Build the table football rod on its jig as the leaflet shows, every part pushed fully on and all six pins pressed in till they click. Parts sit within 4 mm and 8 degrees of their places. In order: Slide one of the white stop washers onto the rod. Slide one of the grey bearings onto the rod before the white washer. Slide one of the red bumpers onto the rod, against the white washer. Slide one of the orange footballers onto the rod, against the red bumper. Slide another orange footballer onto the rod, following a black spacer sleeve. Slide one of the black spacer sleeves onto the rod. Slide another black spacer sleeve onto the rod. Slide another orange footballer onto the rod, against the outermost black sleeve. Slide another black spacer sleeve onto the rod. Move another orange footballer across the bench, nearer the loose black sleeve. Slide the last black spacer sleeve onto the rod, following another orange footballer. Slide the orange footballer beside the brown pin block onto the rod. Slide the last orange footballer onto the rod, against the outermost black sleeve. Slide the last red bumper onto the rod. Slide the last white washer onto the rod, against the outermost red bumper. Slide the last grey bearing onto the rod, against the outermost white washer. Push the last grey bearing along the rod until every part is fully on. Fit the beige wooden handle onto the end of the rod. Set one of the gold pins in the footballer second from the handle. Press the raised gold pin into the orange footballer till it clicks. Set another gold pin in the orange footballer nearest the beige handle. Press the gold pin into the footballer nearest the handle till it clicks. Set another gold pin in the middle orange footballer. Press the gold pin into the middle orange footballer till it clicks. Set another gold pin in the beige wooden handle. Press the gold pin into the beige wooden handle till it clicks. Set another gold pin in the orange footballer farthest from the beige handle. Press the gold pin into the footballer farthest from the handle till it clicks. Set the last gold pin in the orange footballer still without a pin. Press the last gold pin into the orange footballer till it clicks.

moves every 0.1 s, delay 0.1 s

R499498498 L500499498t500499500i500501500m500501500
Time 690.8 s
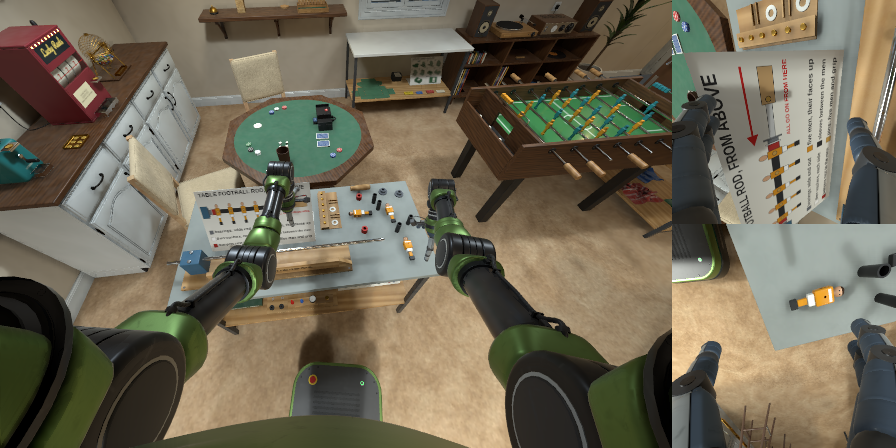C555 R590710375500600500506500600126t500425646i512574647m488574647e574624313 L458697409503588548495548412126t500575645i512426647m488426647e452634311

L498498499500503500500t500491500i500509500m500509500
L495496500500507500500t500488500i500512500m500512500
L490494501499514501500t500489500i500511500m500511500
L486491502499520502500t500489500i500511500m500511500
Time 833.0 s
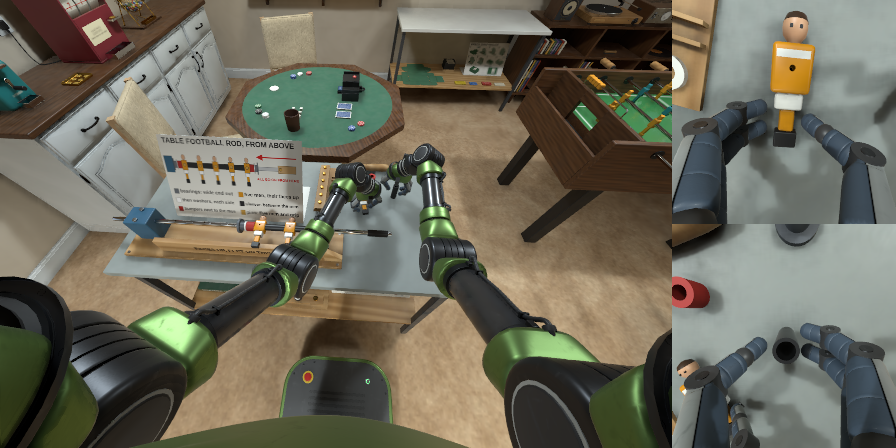C555 R561680418508597525595500469034t500474646i512525647m488525647e565626312 L530686400497598521599500514034t500526645i512475646m488475646e477632308

hold
Rt500505500i500495500m500495500 Lt500497500i500504500m500503500
Rt500506500i500494500 Li500505500m500504500
Rt500506500i500494500m500494500 Lt500496500i500505500m500504500
Rt500506500i500494500m500494500 Lt500496500i500505500m500504500
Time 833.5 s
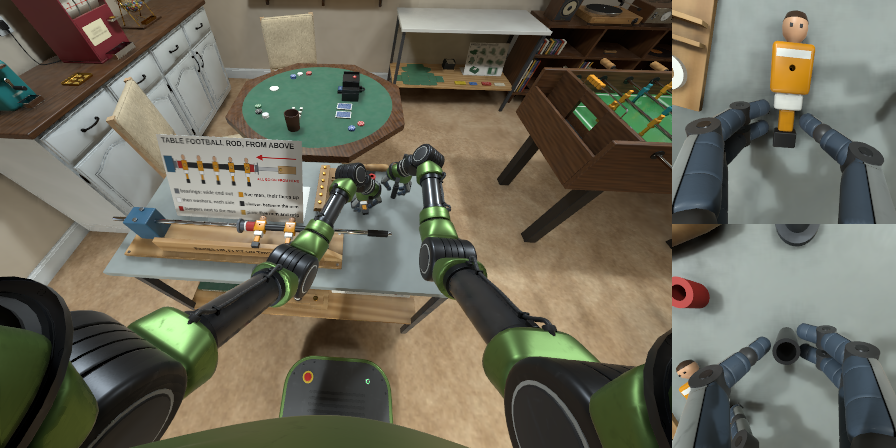C555 R561680418508597525595500469025t500479646i512520647m488521647e565626312 L530686401497598521599500514028t500524645i512478647m488478646e477632308

Rt500506500i500494500m500494500 Li500505500m500504500
Rt500506500i500494500m500494500 Lt500496500i500505500m500504500
Rt500502499i500498499m500498499 Li500505500m500504500
Rt500507497i500495498m500494498 Lt500501501i500501500m500504501
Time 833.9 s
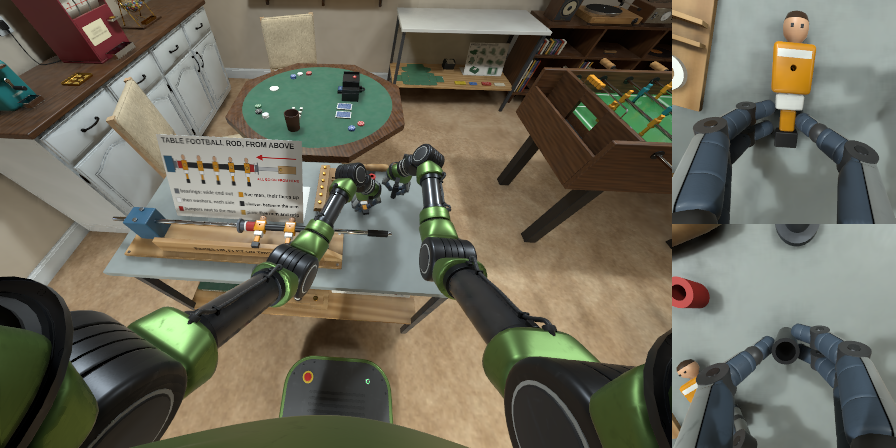C555 R561680418508597525595500469016t500483647i512516648m488516648e565626312 L530686401497598521599500514020t500520645i512483647m488483646e477632308

Rt500513494i500490496m500490496 Lm500504500
Rt500517492i500487495m500487495 Li500500499m500505500
Lm500506500
Rt500515494i500487495m500487495 Lt500496499i500502499m500502499
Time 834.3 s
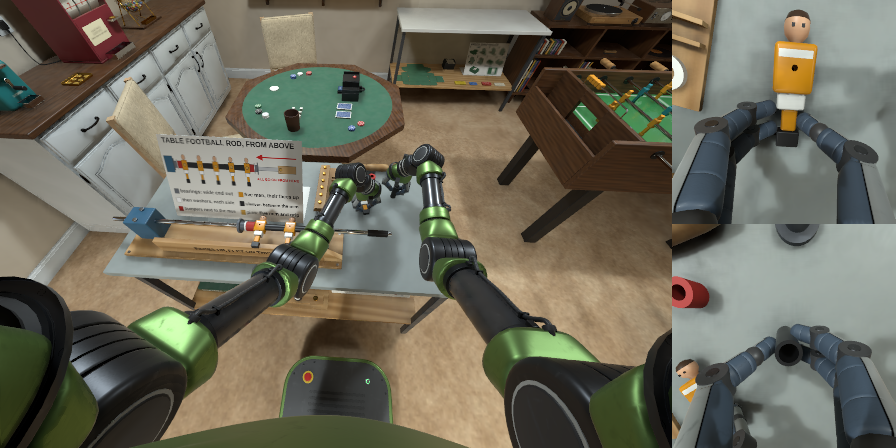C555 R561681418508597525595500469013t500486644i512515647m488516647e565626312 L530686401497598521599500514019t500522646i512484646m488487647e477632308

Lt500489496i500507498m500505497
Rm500486495 Lt500485494i500511497m500508496
Lt500486494i500511496m500510496
R499495499 L499494499t500487495i500512496
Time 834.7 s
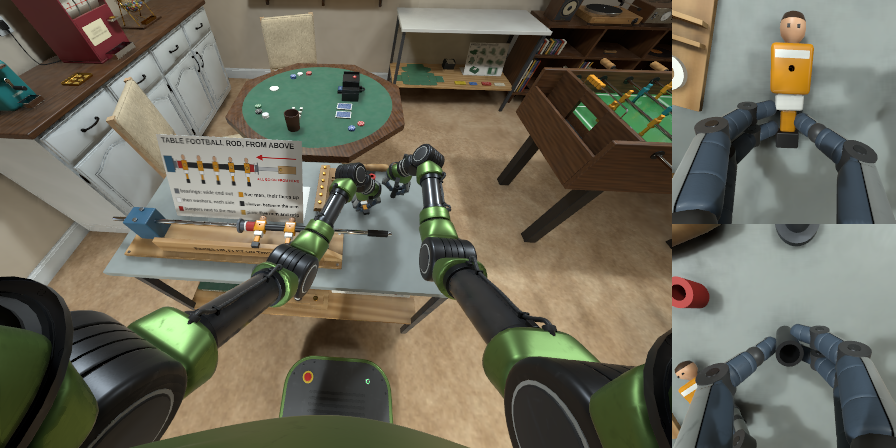C555 R561680418508597525595500469013t500486644i512515647m488516647e565626312 L530686401497598521599500514015t500519645i512484646m488488646e477632308

R500489498 L500489498
R503481497499501503500 L503478495500501500500m500511495
R508476493498502507500 L508469490500502499500t500487495i500513495
R519475485494505515500 L519460478501504499500
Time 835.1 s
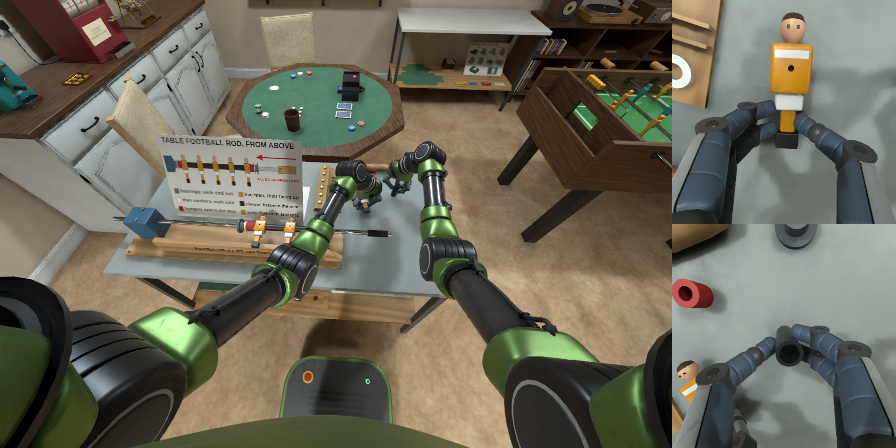C555 R561677418507597524595501468013t500486644i512515647m488516647e566627312 L530682400498598521599500513015t500518644i512484646m488488646e477632307

R531478476491508523500 L529455465502506499500t500486495m500511496
R542485468489509527500 L538456453502507499500i500514495
R547492464489509528500 L541460447501507499500
R548498461490509527500 L542466443500507499500
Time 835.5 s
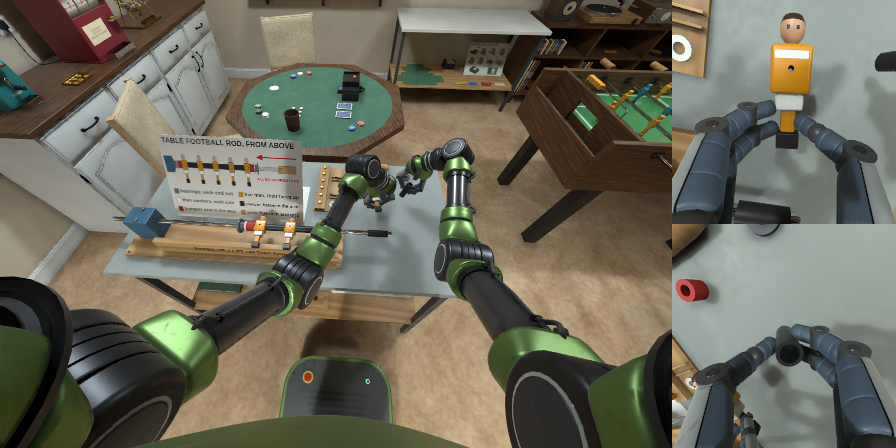C555 R571670410484598515589521459013t500486644i512515647m488516647e574627311 L540668389500597523600498506015t500518644i512484646m488488646e480635303

R547501461490509526500 L541472440499507500500
R547502460491510525500 L536482436498507500500
R547503460491509524500 L530493432497506501500
R545504460492509523500t500513495i500486494m500486494 L519508433496505501500
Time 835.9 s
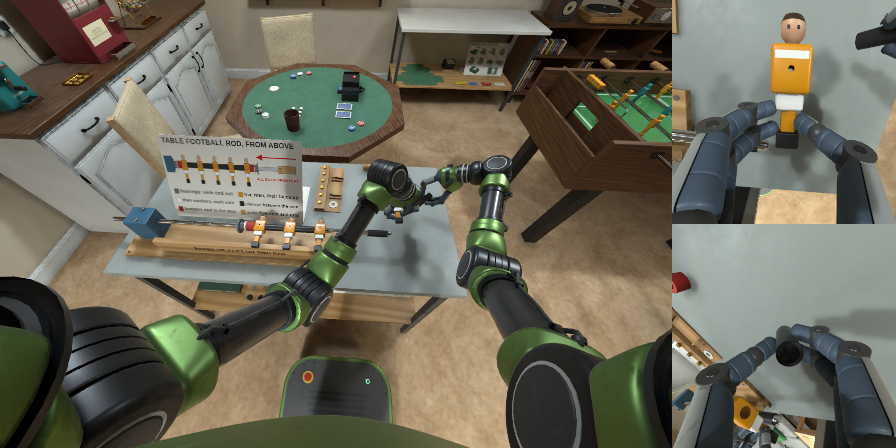C555 R587671397456590507574541446013t500486644i512515647m488516647e587628306 L554659369503597522600498498015t500518644i512485646m488488646e485638295

R541504463493509521500 L508519439496504501500
R534503469494508517500 L498524452496502501500
R525502476495506512500 L493522465497501501500
R514501485497503507500 L493514480
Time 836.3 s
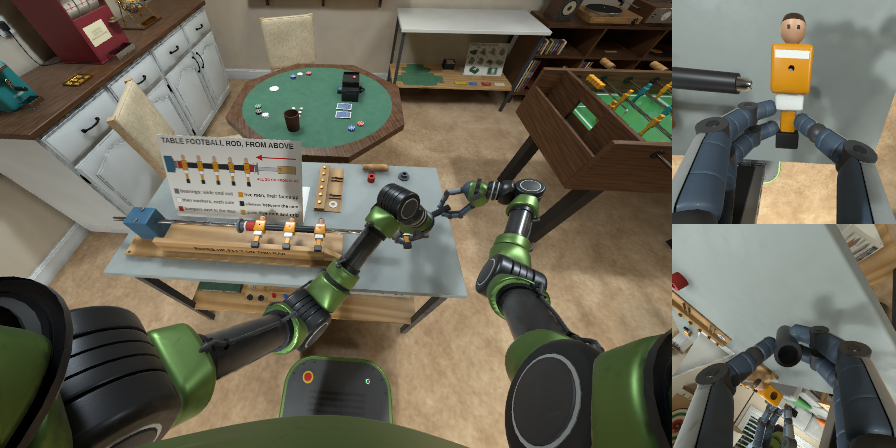C555 R600672386437577506557551436013t500485645i512514646m488515646e596628300 L557665350502598518600499494015t500518644i512485646m488488646e483644284

hold
R501499498 L499501497499500500500
hold
hold
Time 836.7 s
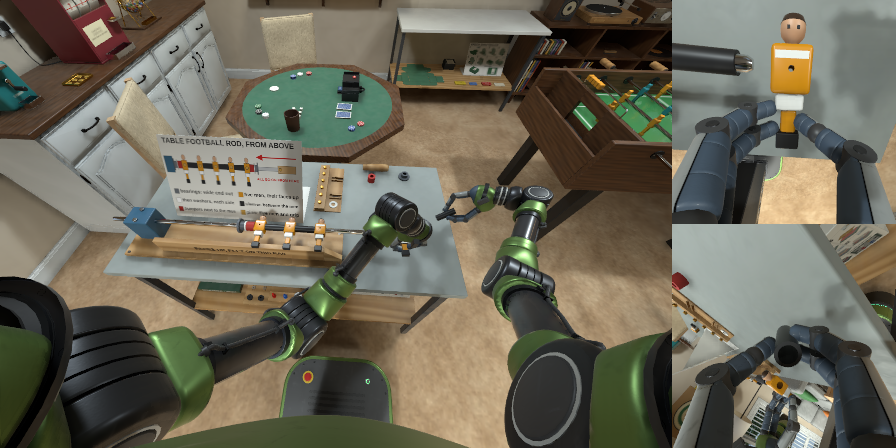C555 R603673383434575506554553434013t500485645i512514646m488515646e599628299 L556668346502599517600499494015t500518644i512485646m488488646e481647281

hold
L495499500502502502500
L491498500503504504500
L488499500503504504500
L488499500502503502500t500487496i500515494
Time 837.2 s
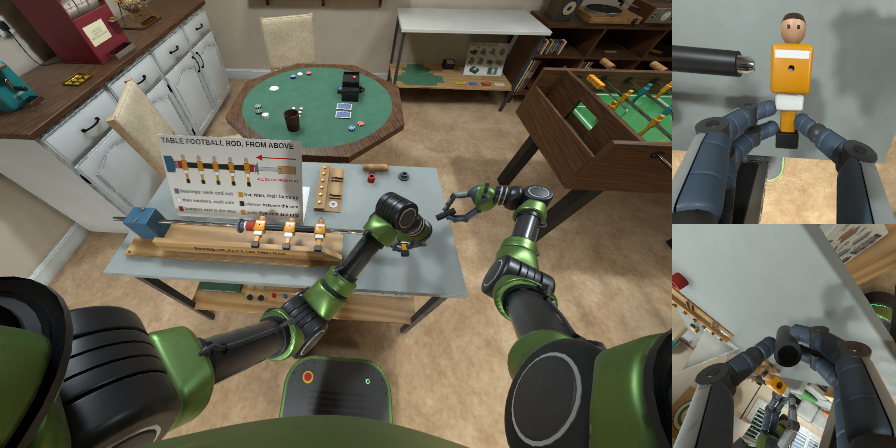C555 R603673384434575506554552434013t500485645i512514646m488515646e599628299 L555668346500598518600501492015t500518644i512485646m488488646e481647281

L487500500
L486499500
L485499500
L483499501
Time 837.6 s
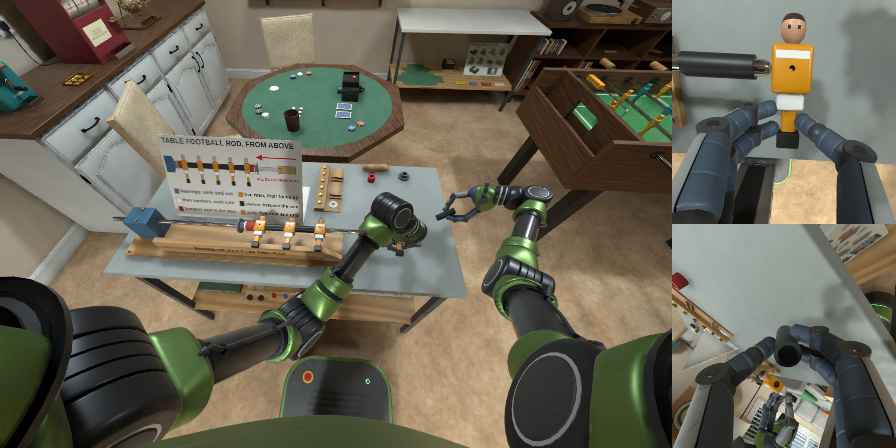C555 R603673384434575506554552434013t500485645i512514646m488515646e600628299 L551668346499598519599503490015t500519645i512485646m488488646e479648280

L479499501
L472499501
L461499501
L450499503
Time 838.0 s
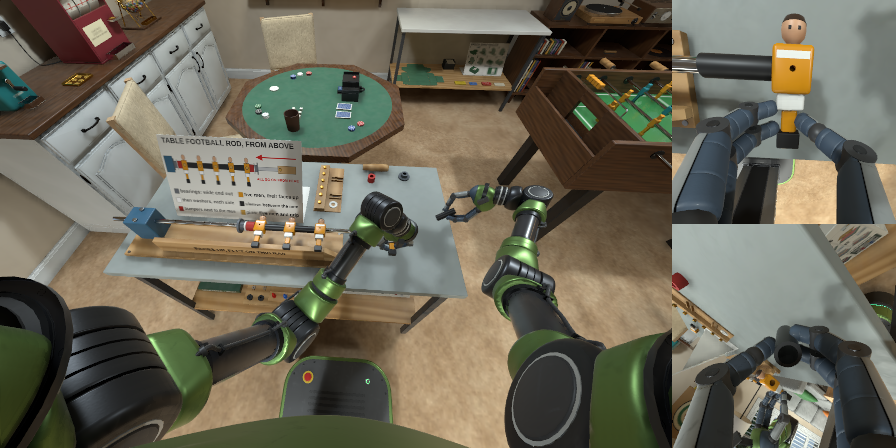C555 R603673383434575506554552434013t500485645i512514646m488515646e599628299 L545668347499598519599503490015t500519645i512486646m488488646e476649279

L440499503
L435499503
L432499503
L432500503
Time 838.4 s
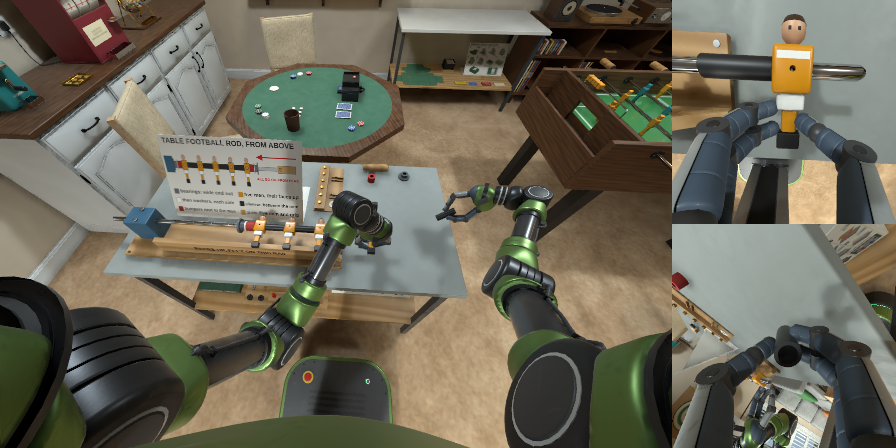C555 R603673384434575506554553434013t500485645i512514646m488515646e600628299 L526668348499598520599503490015t500519645i512485646m488489646e467653275

L431500504
L433500503t500485495m500509497
L441500503
L452499502
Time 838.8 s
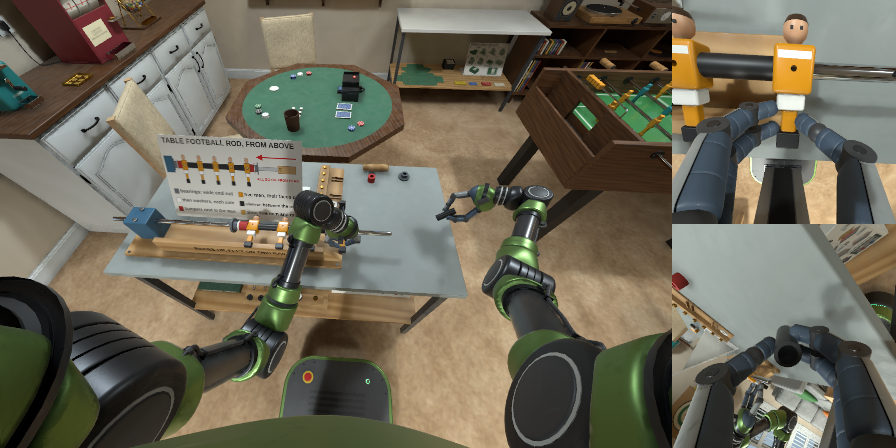C555 R603673383434575506554553434013t500485645i512514646m488515646e600628299 L504668349499598520599503490015t500519645i512486646m488488646e458656271

L464499501
L473499501
L483499500
hold
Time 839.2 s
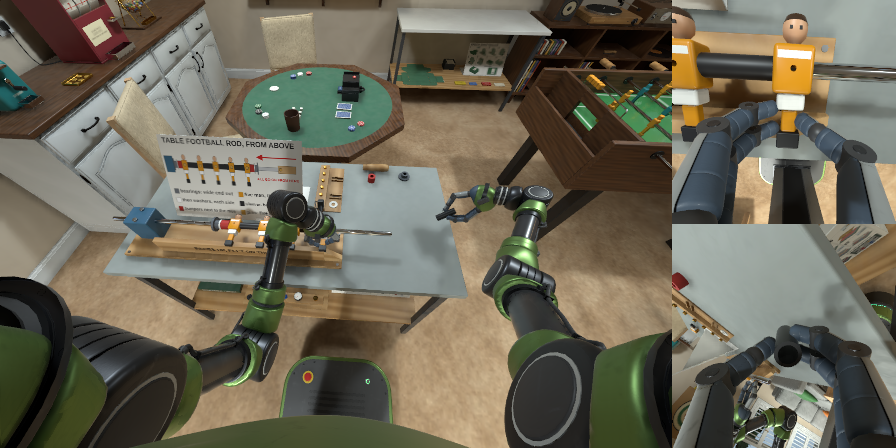C555 R603673383434575506554552434013t500485645i512514646m488515646e600628299 L490668350499598519599503490015t500519645i512486646m488488646e454657269

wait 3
Lt500489496i500510496m500507497
Lt500496499i500504499m500503499
Lt500501500i500499500m500499500
Lt500502500i500498500m500498500
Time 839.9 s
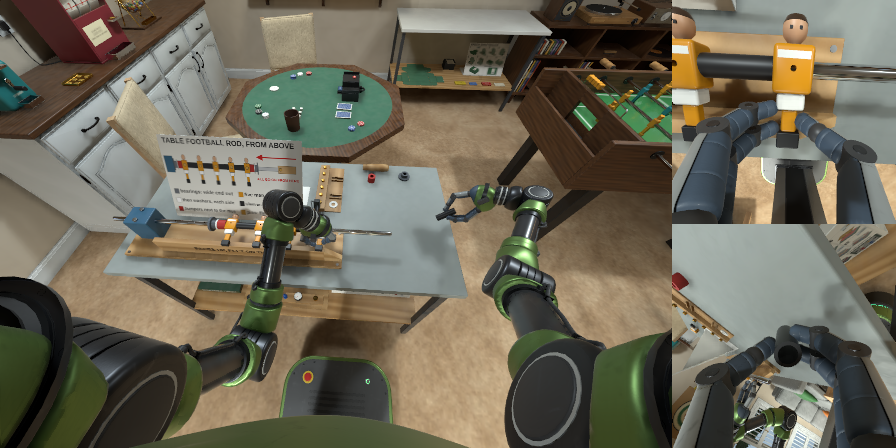C555 R603673384434575506554552434013t500485645i512514646m488515646e600628299 L488668350499598519599503490016t500520645i512485646m488488646e454657269

L499500499t500503500i500497500m500497500
Lt500504500i500496500m500496500
Lt500506500i500492500m500489500
Lt500503500
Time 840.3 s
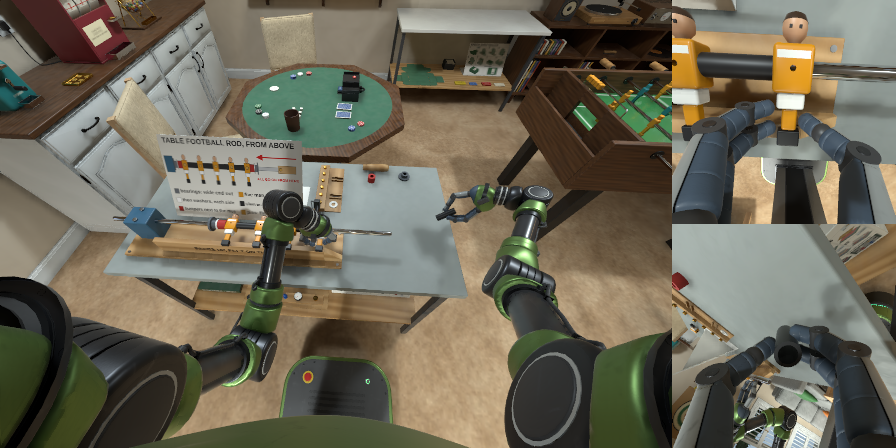C555 R603673384434575506554552434013t500485645i512514646m488515646e600628299 L488668350499598519599503490025t500524646i512481647m488484647e454657269

hold
hold
R498499498500500501500 L499499499
R494499495499501503500 L499495500
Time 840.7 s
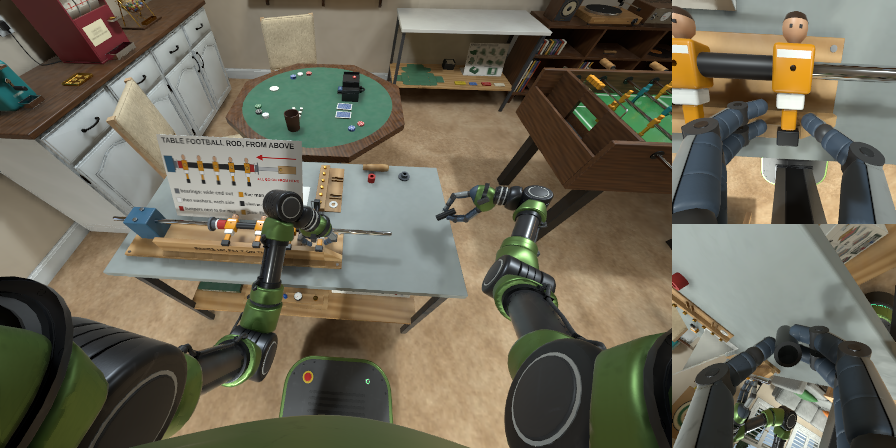C555 R603673384434575506554552434013t500485645i512514646m488515646e600628299 L488668350499598519599503490034t500527646i512475647m488475647e454657269

R488499491498502506500 L499489502
R478499485496504511500 L497480508501499499500
R469498480495506516500 L493473517502499499500
R459499473493508522500 L484471533504497499500
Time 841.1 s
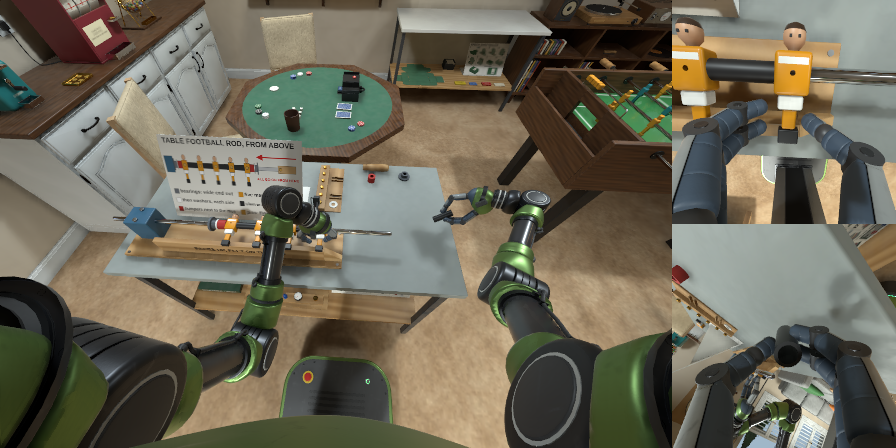C555 R599672381428569505547555431013t500485645i512514646m488515646e598631296 L488664352499598520599503490034t500527646i512475647m488475647e454656271

R452499468492509526500 L475476548504496499500
R447499464490510528500 L466486559503494500500
R446498464490510529500i500488495m500485494 L460495562501494500500
R448498465490510528500 L458502558500494500500
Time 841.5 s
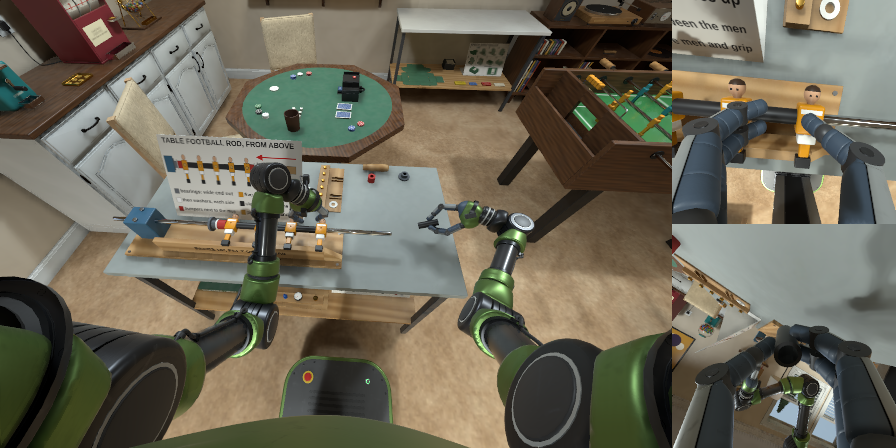C555 R583672370412547508523557421013t500485645i512514646m488515646e588644283 L479657368499597523600503495034t500527646i512475647m488475647e454652283

R453498468492509525500 L459506552499494500500
R462498473493507521500 L465507542499495500500
R472498480495505516500 L472506531499496500500
R483499488497503510500 L483503518
